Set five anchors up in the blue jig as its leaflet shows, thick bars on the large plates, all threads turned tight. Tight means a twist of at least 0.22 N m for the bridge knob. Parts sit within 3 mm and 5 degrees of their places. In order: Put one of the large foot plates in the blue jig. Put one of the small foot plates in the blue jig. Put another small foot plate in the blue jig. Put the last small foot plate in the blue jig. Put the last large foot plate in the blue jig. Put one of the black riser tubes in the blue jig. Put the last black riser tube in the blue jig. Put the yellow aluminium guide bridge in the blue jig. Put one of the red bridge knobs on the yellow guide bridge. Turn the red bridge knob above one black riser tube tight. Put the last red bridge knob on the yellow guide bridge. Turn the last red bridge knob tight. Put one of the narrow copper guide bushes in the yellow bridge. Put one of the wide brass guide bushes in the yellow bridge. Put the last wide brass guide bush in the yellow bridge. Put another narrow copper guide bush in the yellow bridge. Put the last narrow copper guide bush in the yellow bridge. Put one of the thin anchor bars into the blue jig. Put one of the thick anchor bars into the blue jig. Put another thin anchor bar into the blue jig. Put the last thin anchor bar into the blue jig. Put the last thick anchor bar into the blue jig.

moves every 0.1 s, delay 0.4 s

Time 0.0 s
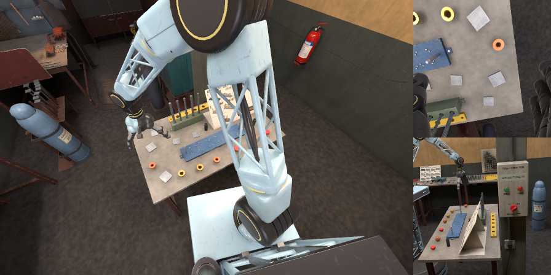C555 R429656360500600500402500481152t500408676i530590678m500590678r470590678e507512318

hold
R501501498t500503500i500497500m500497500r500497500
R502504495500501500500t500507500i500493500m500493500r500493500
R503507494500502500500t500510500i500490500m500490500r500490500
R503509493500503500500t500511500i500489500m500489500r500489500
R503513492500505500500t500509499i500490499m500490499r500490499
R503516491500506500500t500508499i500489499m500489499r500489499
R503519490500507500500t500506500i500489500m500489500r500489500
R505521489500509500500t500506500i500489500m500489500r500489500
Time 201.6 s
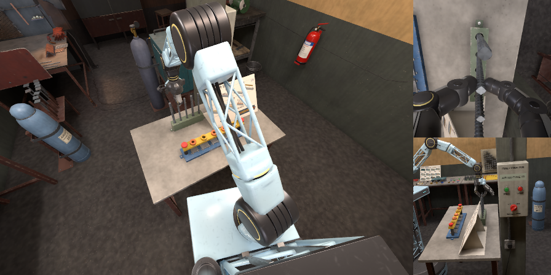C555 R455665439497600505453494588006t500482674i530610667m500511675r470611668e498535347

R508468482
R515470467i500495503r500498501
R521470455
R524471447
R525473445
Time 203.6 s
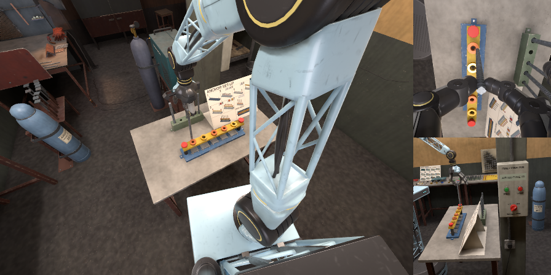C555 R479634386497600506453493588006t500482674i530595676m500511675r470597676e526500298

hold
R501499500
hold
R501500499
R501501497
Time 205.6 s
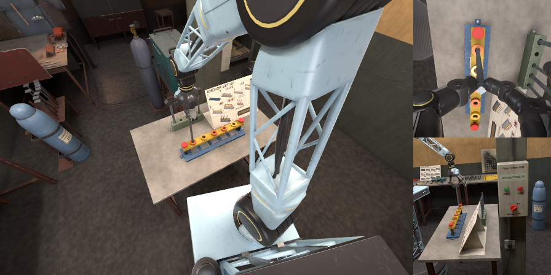C555 R480639382497600506453494588006t500482674i530595676m500511675r470597676e526500297

R499520502499500500500
R499527501
R500531501
R500532500
R500526499
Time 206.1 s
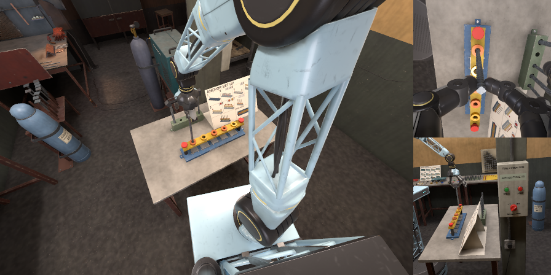C555 R480641383497600506453494588006t500482674i530595676m500511675r470597676e525501299

R500517499
R501510500
R501506500
R500503500
hold
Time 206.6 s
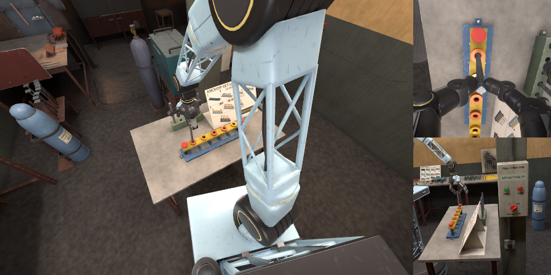C555 R480657383497600504453495588006t500482674i530595676m500511675r470597676e519505308

hold
hold
Rt500517493m500474487r500499500
Rt500506498m500491496r500499500
Rt500499500m500500501r500501500
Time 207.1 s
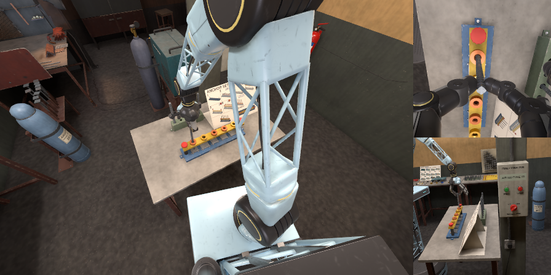C555 R480660383497600505453494588006t500482674i530595676m500511675r470597676e517506311

Rm500501500r500501500
Rt500499500
R500498500m500500499
R500490500t500497499m500502499
R500480501t500492500i500510495m500510500r500509495
R498473504t500486500i500519490m500515501r500515491
R493472509t500490501i500520488m500513502r500516490
R484476521t500495502i500516489r500514490
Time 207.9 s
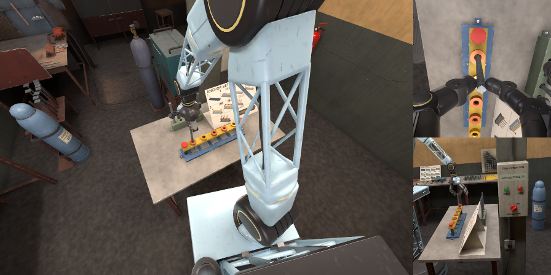C555 R480659383497600505453494588011t500479675i530595676m500514676r470598676e518506310

R476481533t500499501i500510492r500513490e485508513
R470488542i500510492m500501501r500511491
R466493546
R466497548
R466500548i500502498
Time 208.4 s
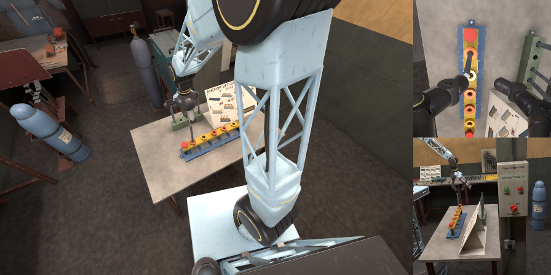C555 R475646390497600505453494588037t500468675i530616664m500528677r470615665e520504306

R466504548
R467509546
R471516541502500501500
R477521534
R486521522
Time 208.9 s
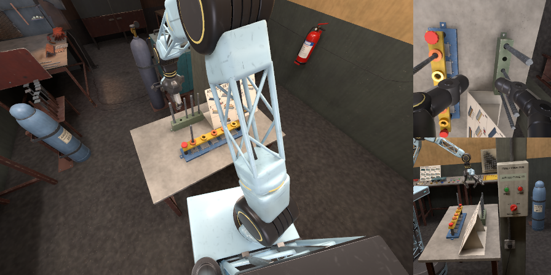C555 R457643415498600504453495588038t500468676i530624658m500529678r470624657e507514322

R493519512
R498510504
R500503500
hold
hold
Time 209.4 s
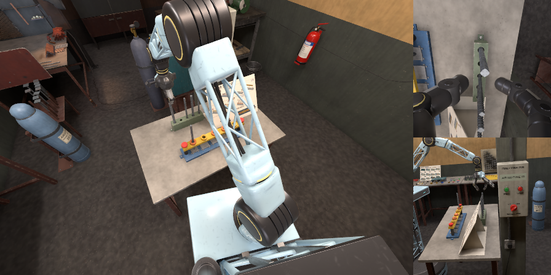C555 R445652432498600505453495588038t500468676i530625657m500529678r470624657e496529339

R500505500t500501500m500498500
R500511500t500504500m500495500
R499520501m500495500
R499525501t500504500m500495500
R500522501t500504500m500495500
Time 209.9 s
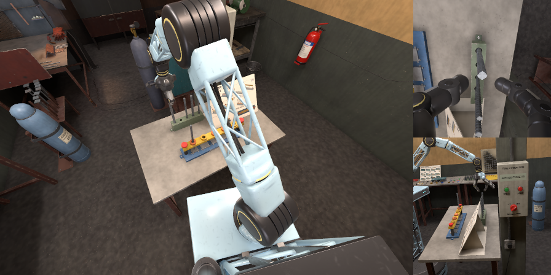C555 R444654433497600506453493588038t500468676i530625657m500529678r470624657e495531340

R500513500t500504500m500495500
R500505500t500504500m500495500
Rt500504500m500495500
Rt500504500m500495500
Rt500504500m500495500
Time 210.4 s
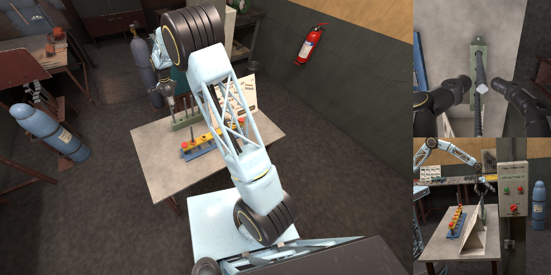C555 R444665433497600506453494588026t500473676i530625657m500522678r470624657e494535343

Rt500504501m500494500
Rt500499500m500498499
Rt500509497i500497503m500484493r500497503
Rt500519491i500493506m500470484r500493506
R500498500t500527487m500461477
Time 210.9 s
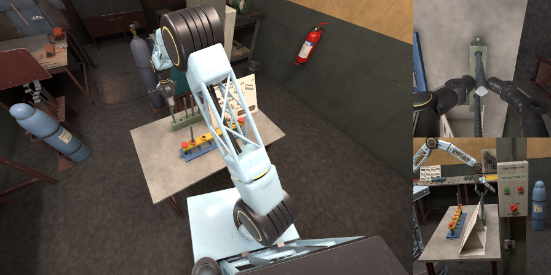C555 R444665434497600506453493588015t500478676i530625657m500516679r470624657e493535344

R500488500i500492506m500463478r500492506
R500475500t500526488i500492506m500462478r500492506
R501463499i500492506r500492506
R502457499i500492505r500492505
R505462497i500492505r500492505
R511469492i500492505r500492505
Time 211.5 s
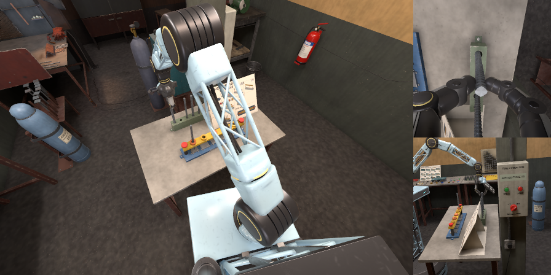C555 R444664433497600506453494588010t500480675i530618663m500513677r470617663e494535343

R523473483i500492505r500492505
R535473475i500492504r500493504
R543473470
R546474468
R547477467i500496502
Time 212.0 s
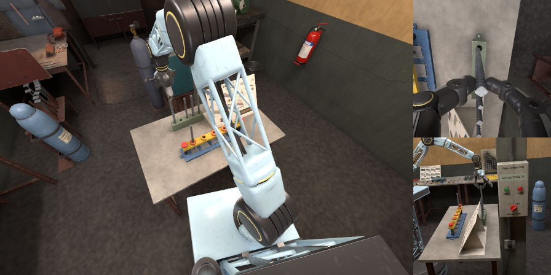C555 R446646432497600506453493588010t500480675i530606671m500513677r470606671e499526336

R548479466
R549482466
R549487466
R546497468
R540506472
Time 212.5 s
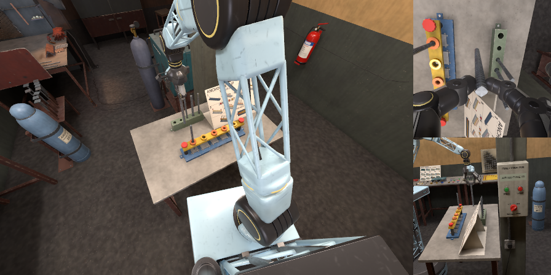C555 R468633416496600507453492588010t500480675i530598675m500513677r470599675e514510319

R526513481
R514515490
R506510496
hold
hold
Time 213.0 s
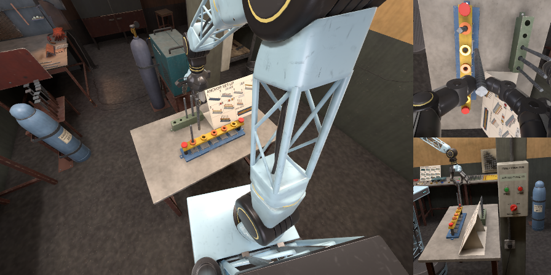C555 R492629398496600507453492588010t500480675i530595677m500513677r470599675e529501301

hold
R500500498
R501501496
R502501494
R503502493
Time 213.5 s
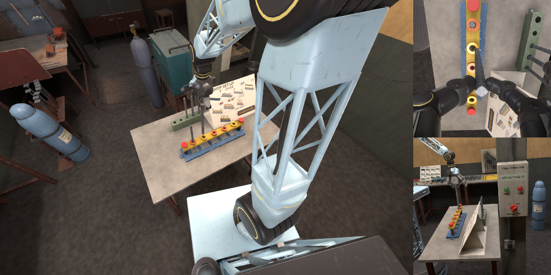C555 R496634396497600506453493588010t500480675i530595677m500513678r470599675e529501301

R503502494
R502503495
R501503497
R500503499
R500504500
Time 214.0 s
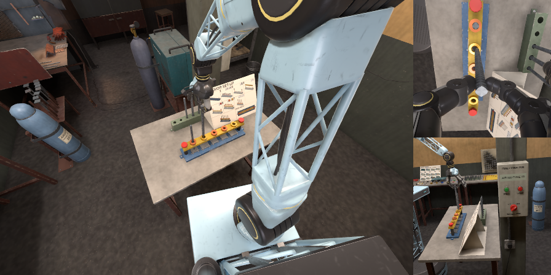C555 R497635393497600506453493588010t500480675i530595677m500513678r470599675e530500300

R500505500
R500503500
hold
hold
hold
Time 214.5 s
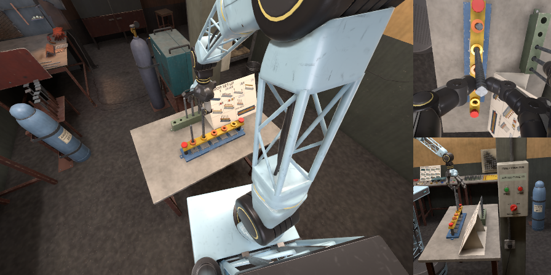C555 R497637392497600506453493588010t500480675i530595677m500513678r470599675e530500300

hold
R500504500
R500510499
R499519499
R499526500
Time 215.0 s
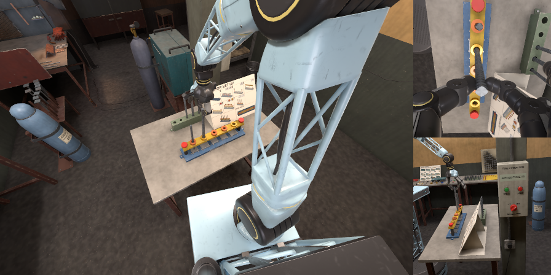C555 R497638392497600506453493588010t500480675i530595677m500513678r470599675e530501301

R500531500
R500531500e487508518
R501524499
R500515499
R501509499
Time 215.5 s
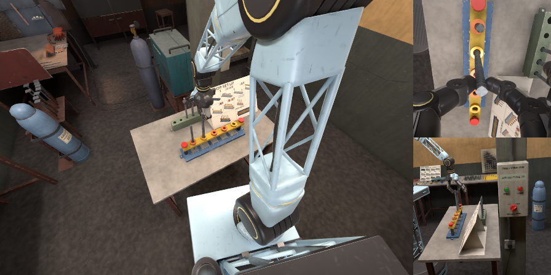C555 R497648392497600505453494588010t500480675i530595677m500513678r470599675e527502306

R501505500
R500502500
hold
hold
hold
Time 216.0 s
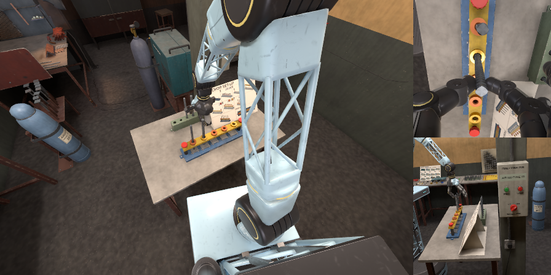C555 R497659392497600506453494588010t500480675i530595677m500513678r470599675e523506313

R500499500t500513495m500480491
Rt500499500m500499500
Rm500501500
hold
Rt500500499m500500499
R500498500t500499499m500500499
R500490500t500495499i500502499m500504499r500502499
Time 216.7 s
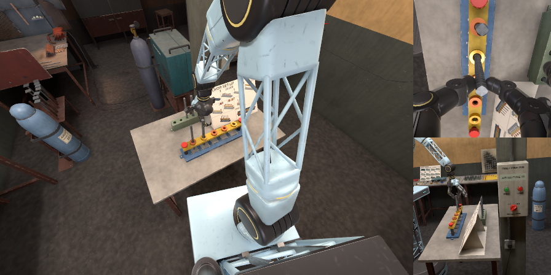C555 R497660392497600506453493588013t500478675i530595677m500515678r470599675e522506313

R500480500t500490500i500516491m500512499r500513492
R498473504t500490501i500520488m500512500r500516490
R494472510t500494501i500520487m500508501r500516490
R487477522t500499501i500515489r500514489
R479482535t500502500i500510492r500511491
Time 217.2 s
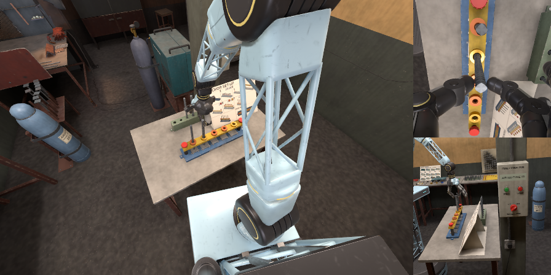C555 R497657392497600506453493588019t500475675i530595676m500518677r470600675e523505312

R474488545i500507495
R471493549i500505497
R470497550t500501500i500503498
R470501550i500501499r500501499
R471505550
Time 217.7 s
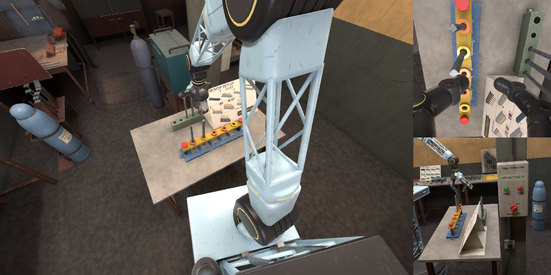C555 R490644404497600506453494588035t500469676i530620660m500528678r470622660e523505311

R472510549
R475516543i500503497
R479522535
R487522522
R493518512
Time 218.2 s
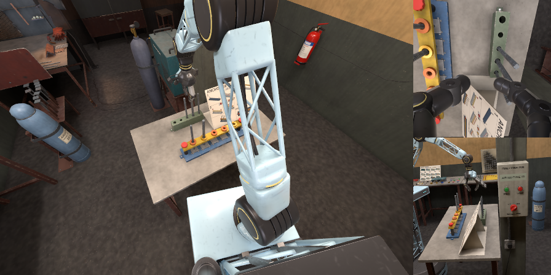C555 R474644431498600505453495588034t500470676i530622659m500528678r470624657e512517331

R498509504
R500503501
hold
hold
R500504499t500503500i500503497m500496500
